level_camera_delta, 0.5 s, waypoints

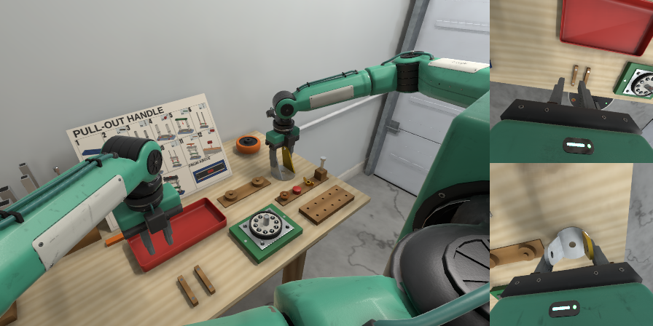R 118 547 788, 0 100 0, 83 0 56, 63. L -183 449 356, 1 100 0, 80 -1 60, 28. Base. Camera 598, -1 58 82, 100 2 0

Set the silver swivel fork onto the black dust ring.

R481417430500499500490 L500500500500500500500 B500500500
